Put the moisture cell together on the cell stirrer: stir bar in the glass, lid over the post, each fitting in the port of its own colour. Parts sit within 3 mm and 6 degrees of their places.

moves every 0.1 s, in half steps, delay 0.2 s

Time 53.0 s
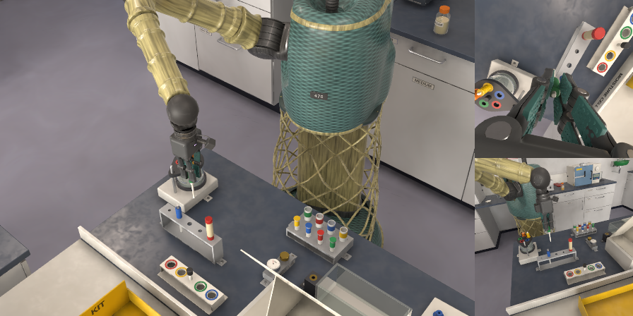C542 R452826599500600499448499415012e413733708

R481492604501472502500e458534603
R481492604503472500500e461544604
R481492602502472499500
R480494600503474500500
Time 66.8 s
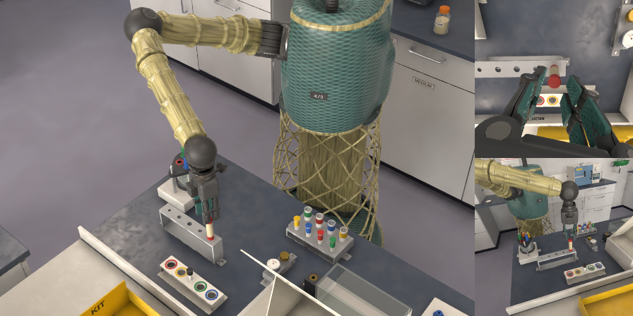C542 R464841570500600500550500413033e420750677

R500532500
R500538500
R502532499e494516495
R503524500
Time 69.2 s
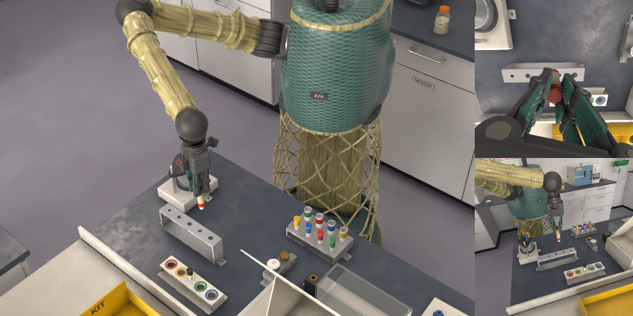C542 R458830589500600499550499413016e412746694

R466474598e462512598
R466476598e463518600
R466476598e466526600
R466476598e468534604
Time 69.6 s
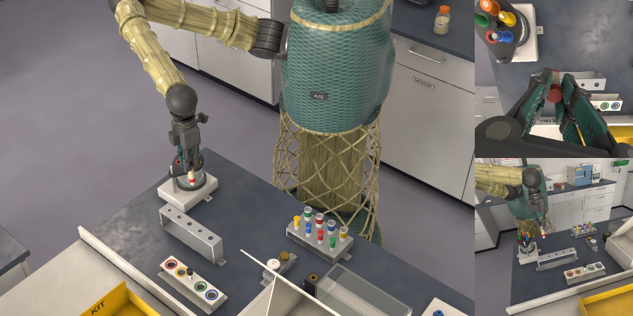C542 R450825610500600499550499413016e402747716

R466476598e471542601
R467478595e473550600
R469492588
R474510575
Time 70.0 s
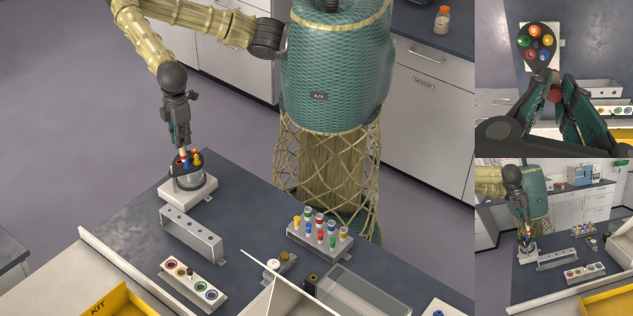C542 R443820631500600499550499414016e395755739

R485536545
R494556516
R498556501
R502542499
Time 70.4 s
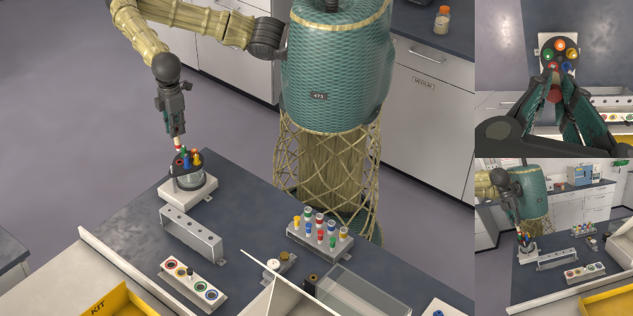C542 R438825644500600499550499414016e391767754

R501522502
R501506502
hold
hold
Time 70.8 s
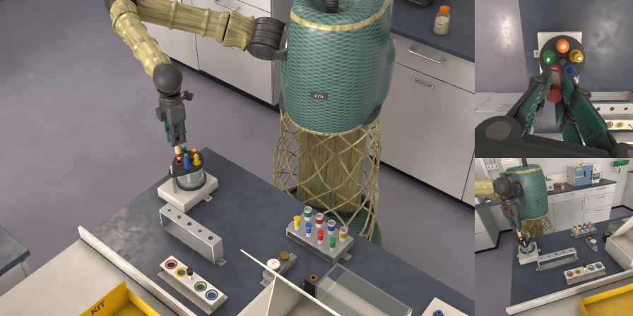C542 R438832644500600500550500414016e390770754

hold
hold
R500510497
R501520494
R501524494
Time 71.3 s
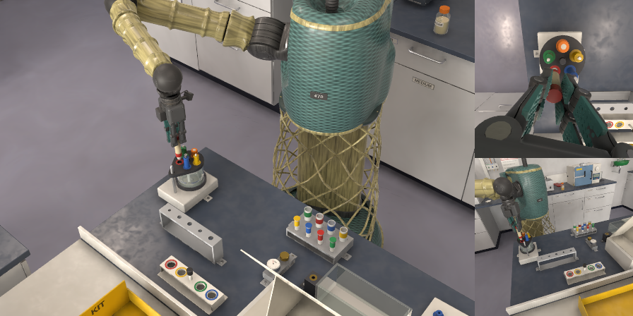C542 R438833644500600500550500414016e390770754

R502522499
R503520500
R502518499498500501500e496512498
R502510499
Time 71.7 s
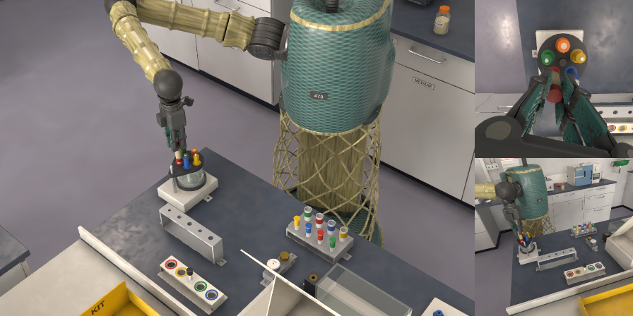C542 R438838643500600500550500414016e389770753

hold
hold
R502502499500500500510
R502500499500500500508
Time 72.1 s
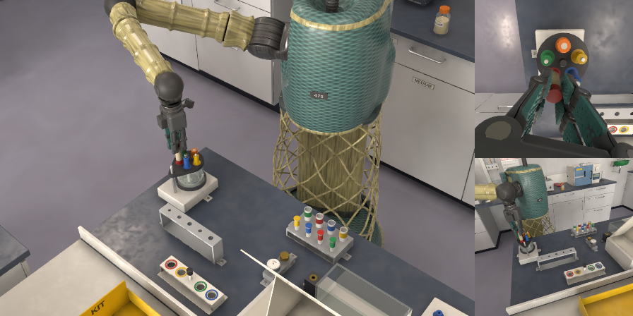C542 R438839643500600500550500413016e389771753

hold
hold
hold
hold
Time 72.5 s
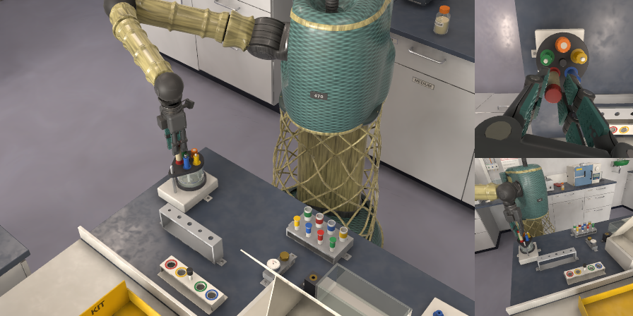C542 R438839643500600500550500413024e389771752

hold
hold
R503476500
R503450500500500500540
R503426500500500500540
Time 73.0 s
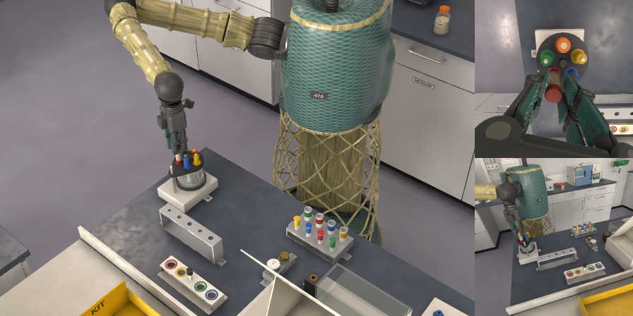C542 R438838643500600500550500413024e389771753

R501410502500500500540
R500406500500500500530
R502410499e510474500
R502430499
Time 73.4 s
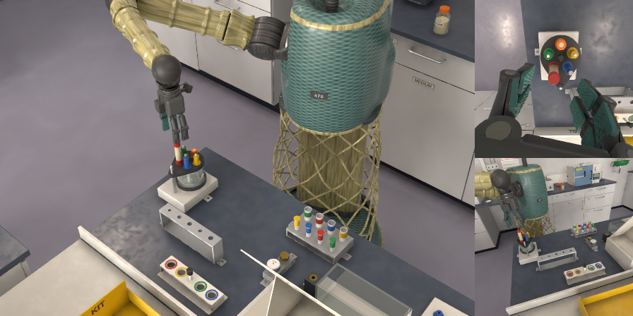C542 R438822643500600499550500413070e390767754

R502454499
R502476499
hold
hold
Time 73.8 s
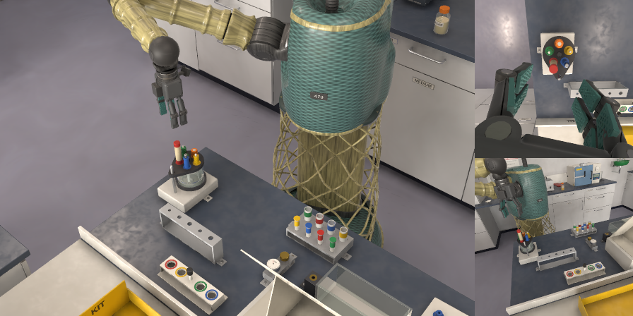C542 R438808643500600499550499414070e392762754

hold
hold
hold
hold
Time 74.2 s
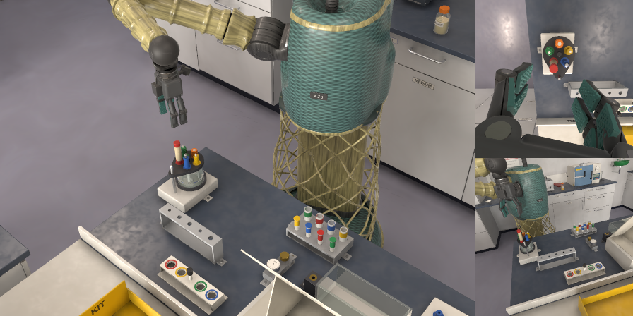C542 R438808643500600500550500414070e392761754

hold
hold
hold
hold
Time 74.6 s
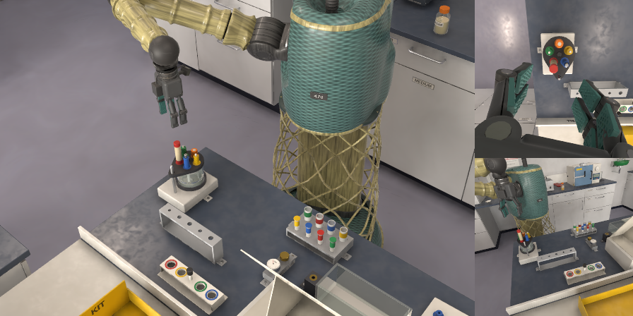C542 R438808643500600500550500414070e392761754

done
